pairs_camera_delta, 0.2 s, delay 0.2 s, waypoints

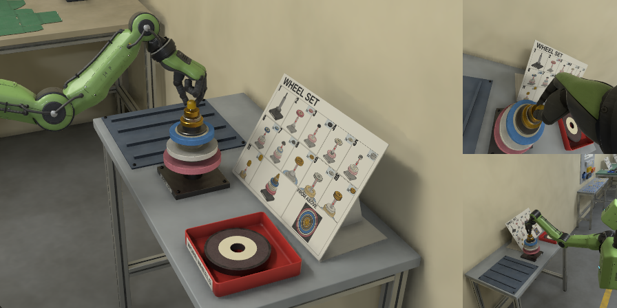R -100 -133 1627, -1 86 52, 100 5 -8, 2, tips 14 35 124, 15 60 125, 7 45 63, -10 43 56. Base. Camera 930, 2 -86 -50

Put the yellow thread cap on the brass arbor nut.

position x=+0 y=-1 z=-6 rotation rx=-0.1 ry=+0.2 rz=-0.1 grip=-1 thumb thumb_x=-1 thumb_y=-2 thumb_z=+0 index index_x=+1 index_y=+1 index_z=+0 middle middle_x=+0 middle_y=+0 middle_z=+1 ring ring_x=+0 ring_y=+0 ring_z=+0 | base forward=+0 left=+0 turn_left=+0.0
